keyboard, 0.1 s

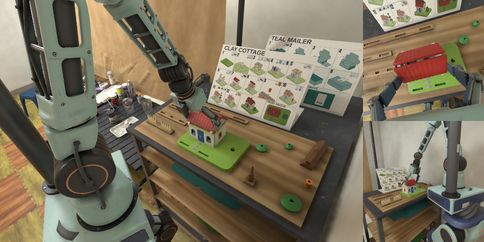R 25 476 605, 26 92 30, 76 0 -65, 131. Base. Camera 598, -7 61 79, 99 11 0

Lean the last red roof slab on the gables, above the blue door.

> x9
